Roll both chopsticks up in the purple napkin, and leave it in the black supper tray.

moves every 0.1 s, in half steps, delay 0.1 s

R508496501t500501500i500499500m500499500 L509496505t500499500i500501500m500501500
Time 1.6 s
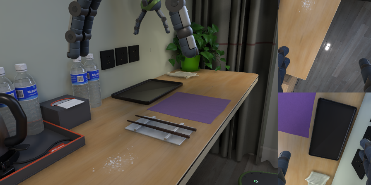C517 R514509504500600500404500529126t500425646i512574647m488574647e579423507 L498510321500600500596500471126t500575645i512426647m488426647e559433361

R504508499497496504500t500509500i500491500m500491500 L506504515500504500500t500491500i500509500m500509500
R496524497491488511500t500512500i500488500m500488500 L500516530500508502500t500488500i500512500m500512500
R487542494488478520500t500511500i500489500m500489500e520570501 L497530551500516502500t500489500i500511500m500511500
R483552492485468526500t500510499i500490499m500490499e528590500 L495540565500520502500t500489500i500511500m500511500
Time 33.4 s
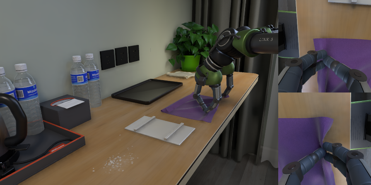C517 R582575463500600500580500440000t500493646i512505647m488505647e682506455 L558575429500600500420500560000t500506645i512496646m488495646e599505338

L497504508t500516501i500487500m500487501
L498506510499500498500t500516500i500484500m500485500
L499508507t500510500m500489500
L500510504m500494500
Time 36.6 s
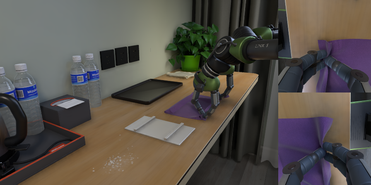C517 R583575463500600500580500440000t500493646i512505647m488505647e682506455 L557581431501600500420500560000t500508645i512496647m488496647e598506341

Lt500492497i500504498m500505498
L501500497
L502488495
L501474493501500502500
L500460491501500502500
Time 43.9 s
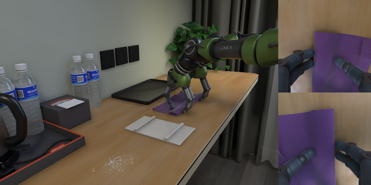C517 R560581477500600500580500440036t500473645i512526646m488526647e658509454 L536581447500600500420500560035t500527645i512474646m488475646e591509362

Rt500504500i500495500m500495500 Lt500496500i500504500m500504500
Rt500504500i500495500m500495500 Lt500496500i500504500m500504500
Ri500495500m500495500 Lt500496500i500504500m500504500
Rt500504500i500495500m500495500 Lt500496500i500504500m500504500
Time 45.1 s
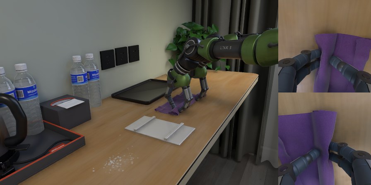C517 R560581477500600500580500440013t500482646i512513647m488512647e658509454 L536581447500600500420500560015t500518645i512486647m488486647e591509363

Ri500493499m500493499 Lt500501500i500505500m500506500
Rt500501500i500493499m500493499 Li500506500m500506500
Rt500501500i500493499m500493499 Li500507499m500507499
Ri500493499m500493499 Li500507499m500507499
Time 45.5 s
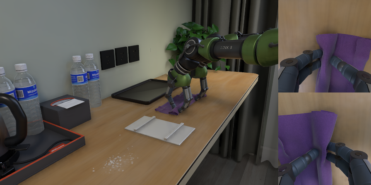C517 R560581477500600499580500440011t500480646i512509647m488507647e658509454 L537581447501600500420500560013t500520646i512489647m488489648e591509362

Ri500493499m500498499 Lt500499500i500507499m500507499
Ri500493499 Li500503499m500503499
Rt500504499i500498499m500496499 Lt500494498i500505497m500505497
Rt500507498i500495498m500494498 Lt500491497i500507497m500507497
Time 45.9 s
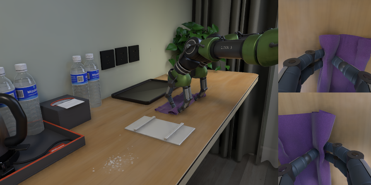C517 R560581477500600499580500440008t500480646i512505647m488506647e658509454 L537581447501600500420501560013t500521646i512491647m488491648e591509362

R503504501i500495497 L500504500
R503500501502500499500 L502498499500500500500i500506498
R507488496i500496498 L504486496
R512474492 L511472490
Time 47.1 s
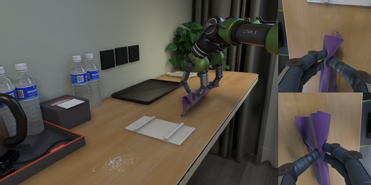C517 R576563466500600500580500440000t500486644i512501645m488500646e678507455 L553563435500600500420500560000t500513644i512498645m488498645e598506342

R547444465i500497499 L548444462i500502499
R533458477m500496498 L532458475
R518476487 L518476487
L508488494
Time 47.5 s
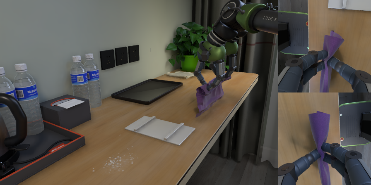C517 R584554460500600500580500440000t500486645i512501645m488500646e684505457 L560554429500600500420500560000t500513644i512498645m488498645e598504335

R504496498
hold
hold
hold
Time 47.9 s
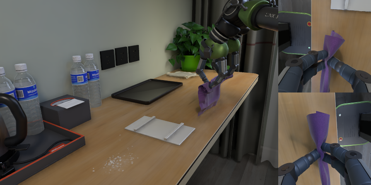C517 R584553460500600500580500440000t500486645i512501645m488500646e684505457 L561553428501600500420500560000t500513644i512498645m488498645e598504335

hold
hold
hold
hold
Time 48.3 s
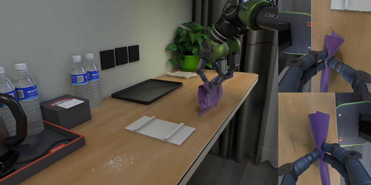C517 R584553460500600500580500440000t500486645i512501645m488500646e684505457 L561553428501600500420500560000t500513644i512498645m488498645e598504335

hold
hold
hold
R488508508 L488508508
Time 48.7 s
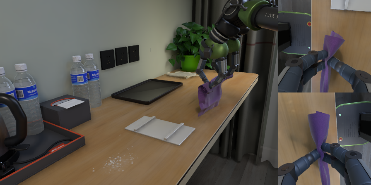C517 R584553460500600500580500440000t500486645i512501645m488500646e684505457 L561553428501600500420500560000t500513644i512498645m488498645e598504335

R476520519 L474520520
R461532529 L459532530
R452542538 L452542538
R443550542 L445550541
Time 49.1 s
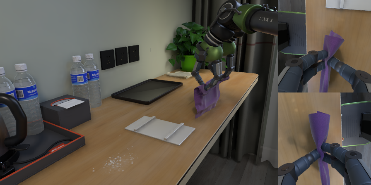C517 R579557463500600500580500440000t500486645i512501645m488500646e679506455 L556557432501600500420501560000t500513644i512498645m488498645e598506341

R440556546 L440558546
R437560548 L437562548
R435562549 L435564549501500502500
R435562549 L434560547
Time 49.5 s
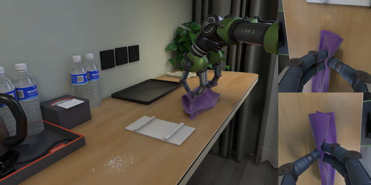C517 R569567471501600500580499440000t500486645i512501645m488500646e669508453 L546567440501600500420501560000t500513644i512498645m488498645e596508351

R437558548 L436558546
R442552545 L441552543
R446546540 L446546540
R458532532 L458532532
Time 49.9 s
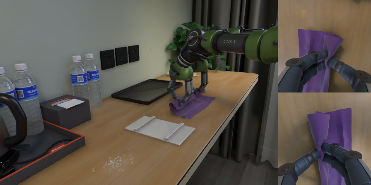C517 R559576478501600500580499440000t500486645i512501645m488500646e658509454 L536576447501600500420501560000t500513644i512498645m488498645e592509362

R470520524m500497499 L469520522m500502499
R482508513t500501499i500502500m500502500 L482510513t500499500i500498500m500497500
Rt500497500i500511501m500511501 Lt500504501i500489501m500489501
R498500501t500494501i500517501m500517501 Lt500507501i500484501m500484501
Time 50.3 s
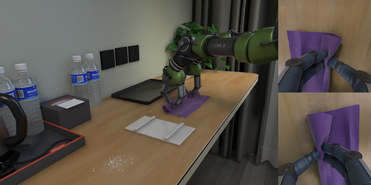C517 R555579481500600500580500440000t500486644i512503646m488503646e653509455 L532579450500600500420500560001t500513644i512495645m488495645e589509366

Ri500516501m500516501 Lt500507501m500486501
Lt500504501
hold
hold
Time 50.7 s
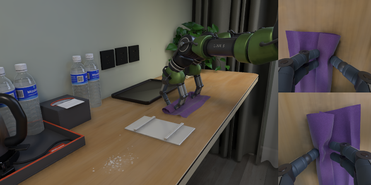C517 R555579482500600500580500440021t500481645i512519647m488518647e653509455 L532579450500600500420500560021t500520645i512482646m488481646e589509366

R502496499t500497500i500502500m500503500 L502496499t500502500i500497500m500498500
R498484501i500502500 L498484501m500498500
R498470501t500498500 L498470501
R508458494 L508458494
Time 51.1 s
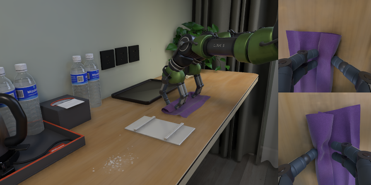C517 R555577482500600500580500440026t500478645i512521647m488521647e653509455 L531577451500600500420500560025t500522645i512479646m488479647e589509366

R523456484 L522454482
R538466474 L537466470
R550482470 L544482462
R556500469 L545502455
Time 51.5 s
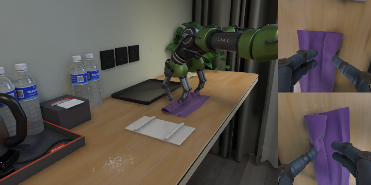C517 R559571479500600500580500440026t500478645i512521647m488521647e658509454 L536571447500600500420500560025t500522645i512479646m488479647e592509361

R557512471 L544512453
R541514479 L532512466
L519508479
R509502495
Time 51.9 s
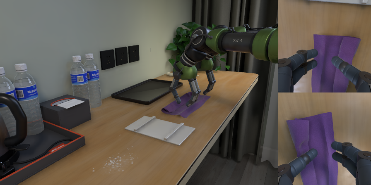C517 R566573475500600500580500440026t500478645i512521647m488521647e665509453 L541573441500600500420500560025t500522645i512479646m488479647e595509355

hold
hold
R502500499
R502512499 L502510499
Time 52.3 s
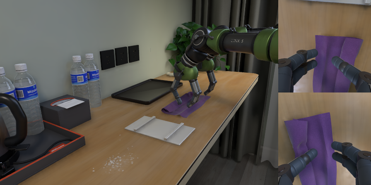C517 R566573475500600500580500440026t500478645i512521647m488521647e666509453 L541573441500600500420500560025t500522645i512479646m488479647e595509354

R500532500 L500530500
R500544500499500498500 L498544501499500498500
R500544500 L498544501
R500534500 L500534500
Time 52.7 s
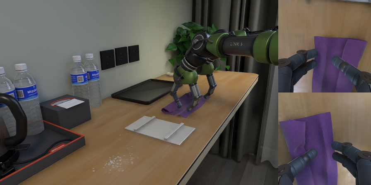C517 R566579475501600499580499440026t500478645i512521647m488521647e664509453 L541579441501600500420501560025t500522645i512479646m488479647e595509356

R500522500 L502524499
R502514499
hold
hold
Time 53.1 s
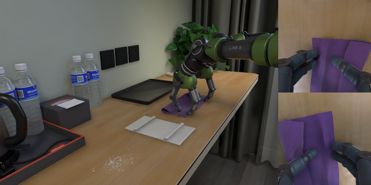C517 R566581475501600500580499440025t500478645i512521646m488521647e664509453 L541581441501600500420501560025t500522645i512479646m488479646e595509356

L502506499t500501501i500500501
Rt500503500i500496500m500496500 Lt500497501i500503501m500503501
Rt500504500m500495500 Lt500496500i500504500m500504500
Ri500496500 Lt500495500i500505500m500505500
Rt500504500i500496500m500496500 L501508497t500495500i500505500m500505500
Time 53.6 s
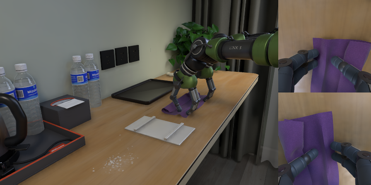C517 R566581475500600500580499440020t500481645i512518646m488518646e664509453 L541581441501600500420500560020t500519645i512482646m488482647e594509356

Ri500496500m500496500 Lt500496500i500504500m500505500
Rt500503501i500496501m500496501 Lt500496500i500504500m500505500
Rt500503501i500496501m500496501 Lt500496500i500504500m500505500
Rt500504501i500496501m500496501 Li500504500m500504500
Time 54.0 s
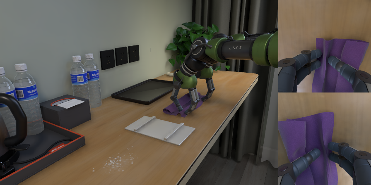C517 R566581475500600500580500440012t500484645i512513646m488513646e664509453 L541581441501600500420500560009t500514645i512487646m488488646e595509356

Rt500505500i500495500m500495500 Lt500497501i500504501m500504501
Rt500505500i500495500m500495500 Lt500497501i500504501m500504501
Rt500505500i500495500m500495500 Lt500496501i500504501m500504501
Rt500504500i500495500m500495500 Lt500496500i500505500m500505500
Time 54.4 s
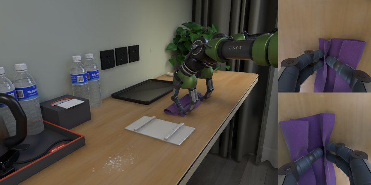C517 R566581475500600500580500440001t500489645i512508646m488507646e664509453 L541581441501600500420500560000t500510645i512492647m488493647e595509356

Rt500504500i500495500m500495500 Lt500495500i500505500m500505500
Rt500505500i500495500m500495500 Lt500495500i500505500m500505500
Rt500501500i500499500m500499500 Lt500499500i500503500m500501500
Rt500505498i500496498m500496498 Lt500495498i500504498m500505498
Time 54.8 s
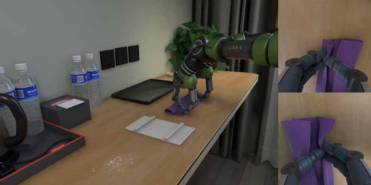C517 R566581475500600500580500440000t500491646i512504647m488504647e664509453 L541581441501600500420500560000t500508646i512495647m488495648e595509356

Rt500508496i500494497m500493497 Lt500491496i500507497m500508497
Lm500508497
R504506500 L501506497497500499500
R501494502495500494500 L499492498495500494500
R495476507491500487500 L493476504489500488500
R479458517485500479500 L480458514483500479500
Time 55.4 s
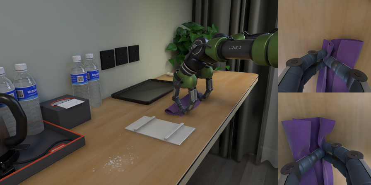C517 R566581475502600498580498440000t500492645i512504647m488504647e663509453 L541581441502600499420503560000t500507646i512496647m488496647e594509358

R466444526479500472500 L464444527479500472500
R451450536475500468500 L453452535475500468500
R445466541474500466500 L445466541474500466500
R442490545476500465500 L443490542474500466500
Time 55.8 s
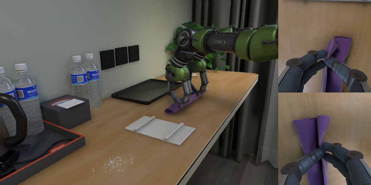C517 R561573479516598487578479441000t500492645i512504647m488504647e646509457 L536573445517598488422521558000t500507646i512496647m488496648e585509372

R445510541477500467500 L445508541478500469500
R456520533479500472500 L455520531479500472500
R470520524482500478500 L469520522484500477500
R485514514488500486500 L483514511488500486500
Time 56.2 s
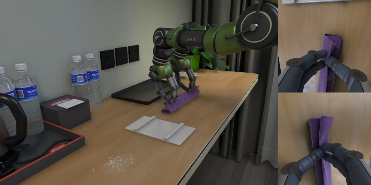C517 R552575485533591475573458445000t500492645i512504647m488504647e627505464 L527575451534591475427542554000t500507646i512496647m488496648e572505388

hold
hold
hold
hold
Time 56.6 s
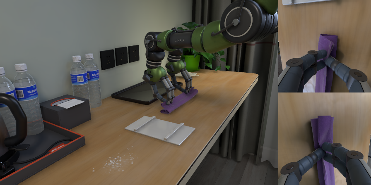C517 R551576487538588471570453447000t500492645i512504647m488504647e623503465 L526576452538588472429547552000t500507646i512496647m488496648e570504391

hold
hold
R500498500t500507497i500496498m500496498 L500500500t500493497i500505498m500506497
R498498501t500501499i500502499m500502499 L498500501t500499498i500499498m500499498
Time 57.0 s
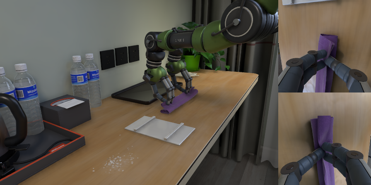C517 R551576487538588471571453447000t500492645i512504647m488504647e623503465 L526576452538588472429547552000t500507646i512496647m488496648e570504391

R496500504t500495500i500509500m500509500 L496500504t500506499i500492499m500492499
R488504508501500502500t500492500i500511500m500511500 L488502508503500501500t500509500i500490500m500489500
R474506520507500510500 L474504520507500510500i500490500m500490500
R463506528513500518500 L461506529513500518500i500494500m500495500
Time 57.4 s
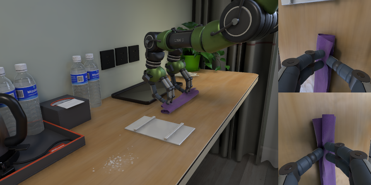C517 R550576487537588472571453447008t500487645i512512646m488512647e622503466 L525576453537588472429547553008t500514645i512489646m488488647e569503392

R463496528520500526500m500502500 L462496531520500526500i500498500
R474484520523500529500t500496500i500504500m500504500 L472484521522500529500t500504500i500496501m500496500
R496468502525500532500t500488500i500512500m500512500 L496466504525500532500t500512499i500488500m500488500
R516456487526500534500t500485500i500515500m500515500 L517456489526500534500t500515500i500485500m500484500
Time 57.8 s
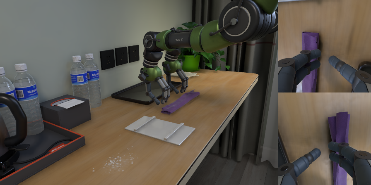C517 R544576492525595481576468443017t500482645i512517646m488517647e626504464 L519576458525595481424532557017t500518646i512483647m488484646e572505389

R535464471523500533500t500488500 L537464475525500532500
R545478460522500529500i500507500m500507500 L551478468522500529500i500493500m500493500
R553494451520500526500 L564494463517500525500
R555502445515498521500 L569502463515500521500
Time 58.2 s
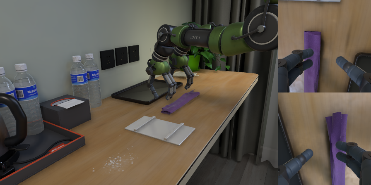C517 R549571488508599494580490440044t500468645i512530646m488530647e643509457 L524571455508599494420510559044t500531646i512470646m488470647e583509375

R543504456510498515500 L554504470
L531502482506500508500
hold
hold
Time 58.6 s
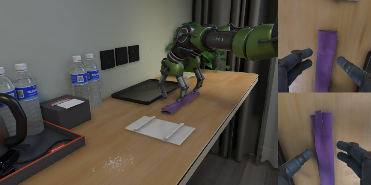C517 R555571482500600500580500440045t500468645i512531646m488531647e653509455 L531571450500600500420500560045t500532646i512469646m488469647e589509366

hold
R502498499
R502514499 L500514500
R500542500 L494542505
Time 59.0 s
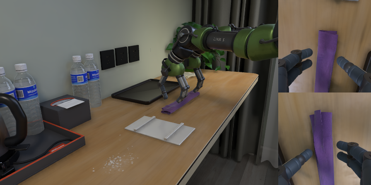C517 R554571482500600500580500440045t500468645i512531646m488531647e653509455 L531571451500600500420500560045t500532646i512469646m488469647e589509366

R498558501499502498500 L490558507499500498500
R498552501 L492554506
R498534501 L497536504
R502520499 L500520500
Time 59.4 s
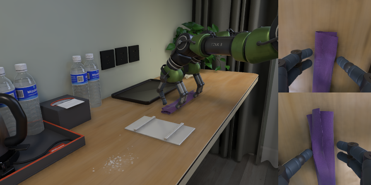C517 R554579482501600499580499440045t500468645i512531646m488531647e651509455 L530579452501600499420501560045t500532646i512469646m488469647e588509369

R504512498 L504510498
hold
hold
R502502499
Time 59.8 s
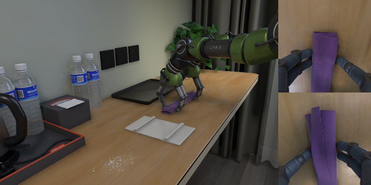C517 R554581482500600499580499440046t500468645i512531646m488531647e651509455 L530581452501600500420501560045t500532646i512469646m488469647e588509369

hold
Rt500505500i500495500m500495500 Lt500495500i500505500m500505500
Lt500495500
Ri500495500m500495500 Lt500495500i500505500m500505500
Rt500505500i500495500m500495500 Lt500494500i500505500m500505500
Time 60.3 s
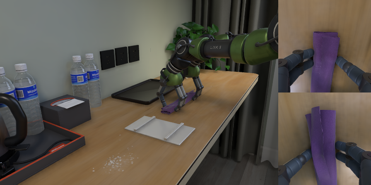C517 R554581482500600499580500440038t500471645i512526646m488527647e651509455 L530581452500600500420500560038t500529646i512474646m488474646e588509369

Ri500495500m500495500 Li500505500m500505500
Rt500505500i500495500m500495500 Lt500494500i500505500m500505500
Rt500505500i500495500m500495500 Lt500494500i500505500m500505500
Rt500505500i500495500m500495500 Lt500494500i500505500m500505500
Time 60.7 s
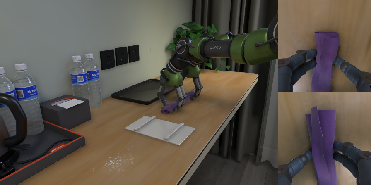C517 R554581482500600499580500440028t500475645i512521646m488521647e651509455 L530581452500600500420500560027t500523646i512479646m488479647e588509369

Rt500505500i500495500m500495500 Lt500494500i500505500m500505500
Rt500505500i500495500m500495500 Lt500494500i500505500m500505500
Rt500505500i500495500m500495500 Lt500494500i500505500m500505500
Rt500505500i500495500m500495500 Lt500494500i500505500m500505500
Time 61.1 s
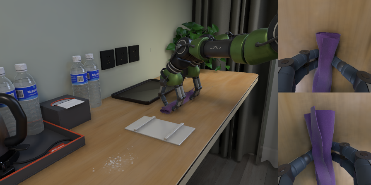C517 R554581482500600499580500440018t500480645i512515647m488515647e651509455 L530581452500600500420500560015t500517646i512485647m488484647e588509369

Rt500505500i500495500m500495500 Lt500494500i500505500m500505500
Rt500505500i500495500m500495500 Lt500493499i500506500m500506500
Rt500505500i500495500m500494500 Lt500498499m500507499
Rt500506500i500494500m500494500 Li500508499m500503499
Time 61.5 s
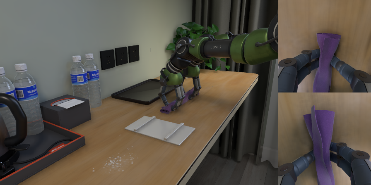C517 R554581482500600499580500440011t500483646i512511647m488511647e651509455 L530581452500600500420500560014t500516647i512486648m488485648e588509369

Ri500493499m500493499 Lt500492498i500505498m500506498
Rt500501499i500492499m500492499 Lt500488496i500507497m500508497
Rt500504498i500496498m500496498 Li500507497m500508497
Rt500508497i500494497m500494497 Lt500490496i500507497m500507497
